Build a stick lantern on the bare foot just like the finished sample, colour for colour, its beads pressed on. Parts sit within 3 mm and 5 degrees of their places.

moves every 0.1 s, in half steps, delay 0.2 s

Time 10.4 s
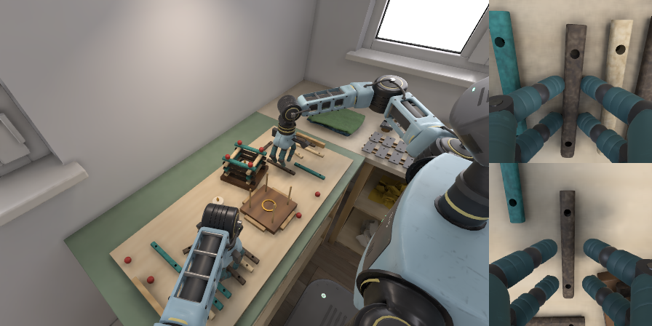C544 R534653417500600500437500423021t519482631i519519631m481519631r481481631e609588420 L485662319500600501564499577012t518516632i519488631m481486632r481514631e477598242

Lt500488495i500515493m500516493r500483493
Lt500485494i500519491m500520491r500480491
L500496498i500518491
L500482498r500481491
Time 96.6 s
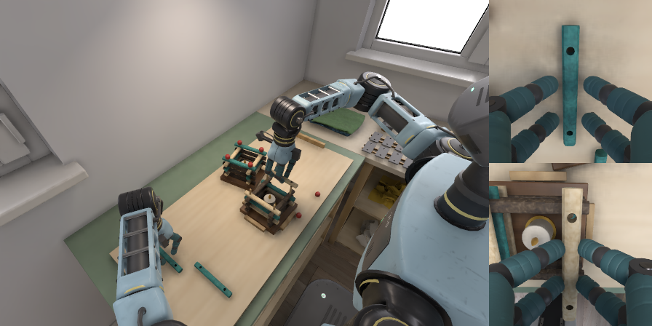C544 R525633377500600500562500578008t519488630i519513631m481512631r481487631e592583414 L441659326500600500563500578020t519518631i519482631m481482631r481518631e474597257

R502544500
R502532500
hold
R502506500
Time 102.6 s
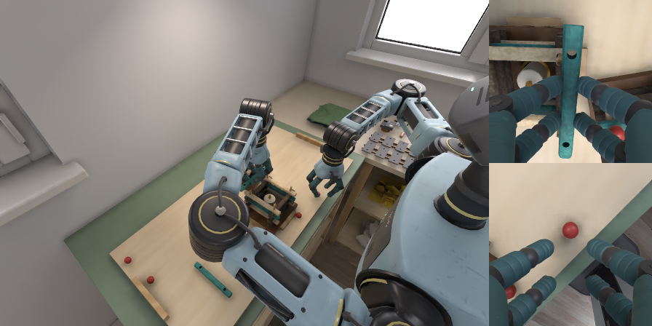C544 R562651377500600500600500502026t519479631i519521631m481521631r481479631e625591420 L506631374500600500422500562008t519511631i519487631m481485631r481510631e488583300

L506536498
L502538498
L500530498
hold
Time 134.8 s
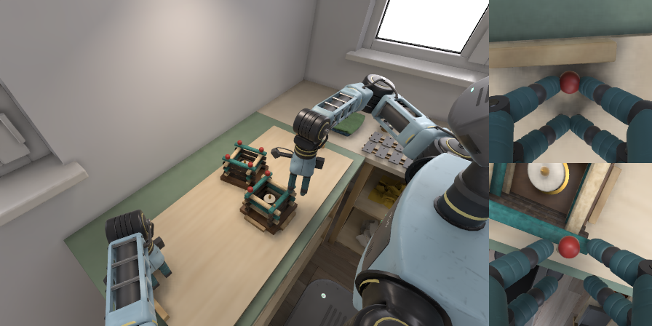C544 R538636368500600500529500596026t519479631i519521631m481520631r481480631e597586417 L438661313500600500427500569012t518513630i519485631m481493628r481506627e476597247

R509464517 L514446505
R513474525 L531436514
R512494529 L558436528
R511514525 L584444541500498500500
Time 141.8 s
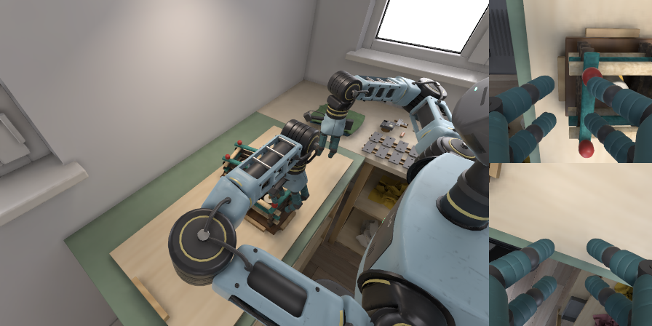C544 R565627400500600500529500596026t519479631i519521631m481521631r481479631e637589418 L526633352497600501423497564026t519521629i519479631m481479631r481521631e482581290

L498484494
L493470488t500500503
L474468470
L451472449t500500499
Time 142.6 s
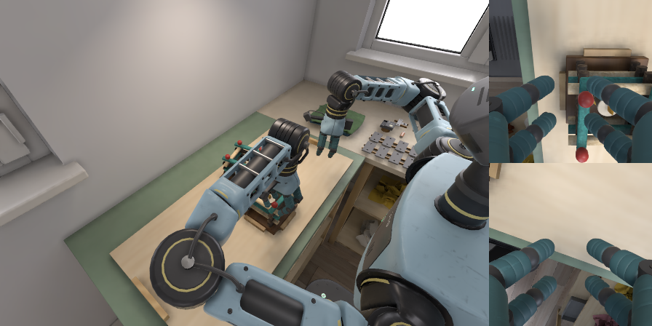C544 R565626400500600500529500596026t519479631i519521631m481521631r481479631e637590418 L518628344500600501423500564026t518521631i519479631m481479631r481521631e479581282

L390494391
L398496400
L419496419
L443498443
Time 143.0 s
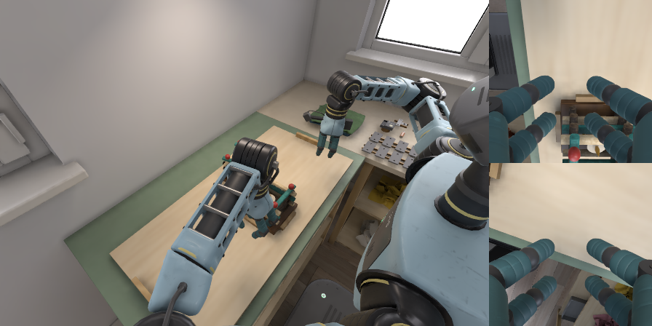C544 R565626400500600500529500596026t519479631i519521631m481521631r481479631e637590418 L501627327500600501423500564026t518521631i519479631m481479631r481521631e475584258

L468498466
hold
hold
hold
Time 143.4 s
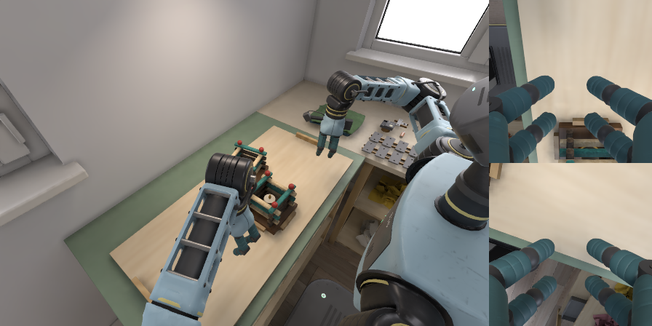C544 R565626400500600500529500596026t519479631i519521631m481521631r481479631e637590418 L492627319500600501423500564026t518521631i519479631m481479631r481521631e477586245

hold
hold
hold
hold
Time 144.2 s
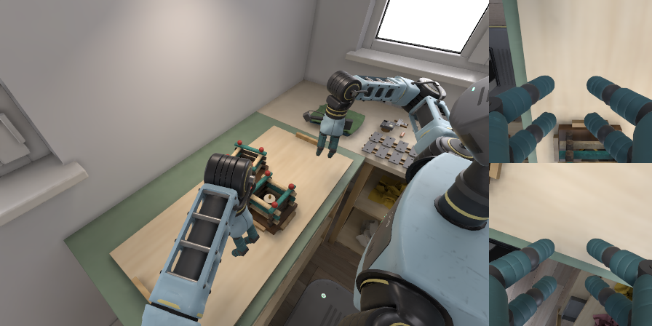C544 R565626400500600500529500596026t519479631i519521631m481521631r481479631e637589418 L491627318500600500423500564026t518521631i519479631m481479631r481521631e477586244

hold
L502498498
done
